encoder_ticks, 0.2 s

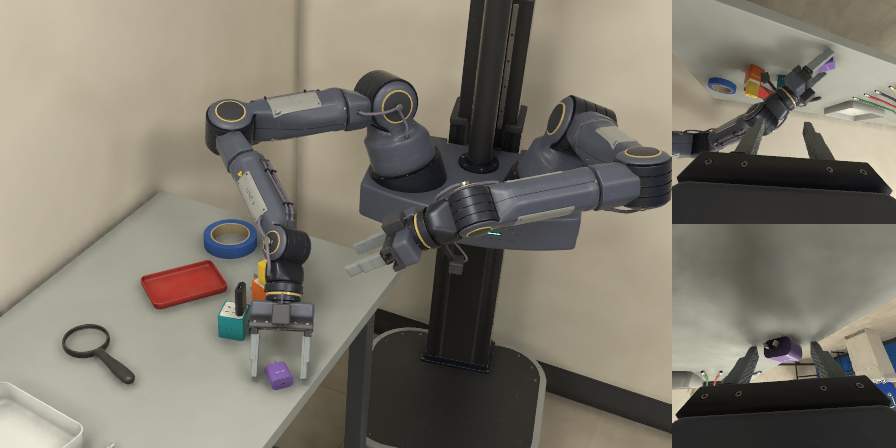R joints -129 -75 -119 92 -125 36 47, 654 -249 818, 70 15 -70, -22 98 0, 75. L joints 12 71 64 76 142 -44 132, 548 -141 1012, 2 -82 -58, 100 3 -1, 55. Torso joints 522. Camera 1901 139 1983, -81 -19 -55, -25 97 3
584,1193,691,3089,626,2452,2587,75,2190,2856,2779,2916,3668,1546,3548,55,522

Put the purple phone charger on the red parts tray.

584,1192,691,3089,628,2452,2586,35,2190,2856,2779,2916,3668,1546,3548,55,522
